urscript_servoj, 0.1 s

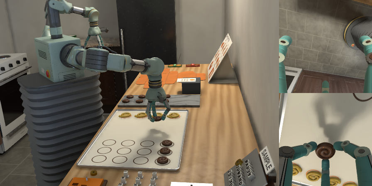R joints 54 106 -70 111 -111 86 29, 257 -578 64, 0 0 -100, -67 74 1, 40, tips 0 -29 146, 24 14 146, -24 14 146. L joints -24 133 12 95 -75 85 -102, 441 440 247, 0 0 -100, 0 -100 0, 142, tips 0 82 147, 71 -41 147, -71 -41 147. Torso joints 367. Base. Camera -541 -1781 651, 49 82 -31, 85 -53 -7
servoj([0.9495, 1.8471, -1.2298, 1.9305, -1.9446, 1.5094, 0.4978]) # right
rq_move(183) # right
set_thumb([0.000, -0.029, 0.146]) # right
set_index([0.024, 0.014, 0.146]) # right
set_middle([-0.024, 0.014, 0.146]) # right
servoj([-0.4132, 2.3282, 0.2055, 1.6643, -1.3114, 1.4830, -1.7801]) # left
rq_move(0) # left
set_thumb([0.000, 0.082, 0.147]) # left
set_index([0.071, -0.041, 0.147]) # left
set_middle([-0.071, -0.041, 0.147]) # left
set_torso([0.367])
set_base([0.000, 0.000, 0.0000])

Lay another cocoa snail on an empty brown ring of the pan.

servoj([0.9934, 1.9935, -1.4223, 1.8377, -1.8184, 1.3522, 0.2880]) # right
rq_move(210) # right
set_thumb([0.000, -0.026, 0.145]) # right
set_index([0.020, 0.012, 0.145]) # right
set_middle([-0.020, 0.012, 0.145]) # right
servoj([-0.4145, 2.3287, 0.2060, 1.6639, -1.3114, 1.4822, -1.7794]) # left
set_base([0.000, 0.000, -0.0002])
